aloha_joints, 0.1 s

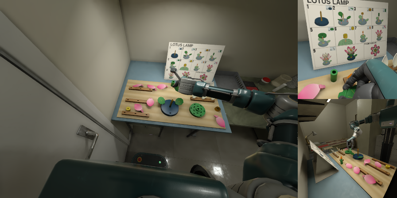R joints 75 49 -99 110 25 -67 130, 587 -125 154, 29 36 -89, 78 -62 0, 4, tips 16 33 124, 16 60 126, 7 44 66, -10 41 59, -21 41 53. Torso joints 798. Base. Head 7 58. Camera 122 3 685, 53 6 -85, 11 -99 0
[1.305, 0.848, -1.733, 1.927, 0.440, -1.163, 2.262, 0.04, 0.016, 0.033, 0.124, 0.016, 0.060, 0.126, 0.007, 0.044, 0.066, -0.010, 0.041, 0.059, -0.021, 0.041, 0.053, 0.798, 0.000, 0.000, 0.000, 0.114, 1.008]

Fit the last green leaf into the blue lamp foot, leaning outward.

[1.375, 0.716, -1.702, 1.992, 0.659, -1.635, 2.374, 0.00, 0.017, 0.044, 0.121, 0.017, 0.050, 0.123, 0.007, 0.045, 0.065, -0.010, 0.042, 0.057, -0.021, 0.042, 0.052, 0.797, 0.000, 0.000, 0.000, 0.114, 1.008]
